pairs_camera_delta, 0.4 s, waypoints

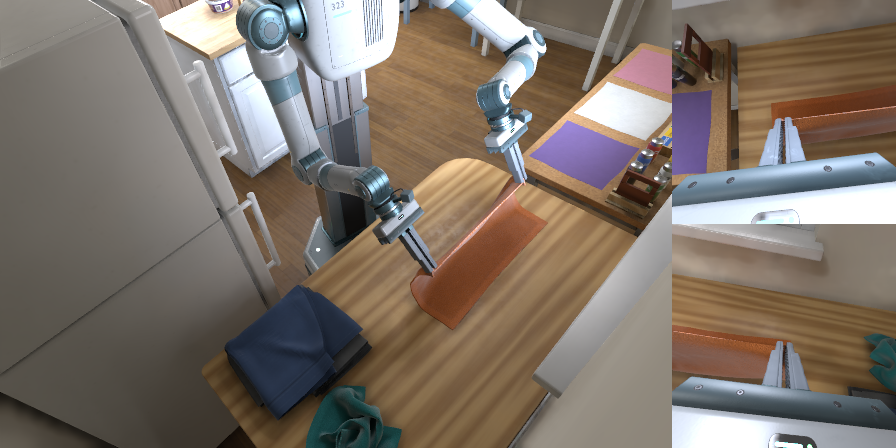R 238 107 1096, 58 80 15, -71 59 -38, 6. L 535 -136 1250, 45 80 40, -72 59 -38, 6. Base. Camera 1882, -12 -63 -76

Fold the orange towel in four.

R: position x=-3 y=+3 z=+10 rotation rx=+0.2 ry=-0.2 rz=+0.2 grip=+2 | L: position x=-2 y=+3 z=+10 rotation rx=+0.6 ry=-0.4 rz=+0.3 grip=+1 | base forward=+0 left=+0 turn_left=+0.0
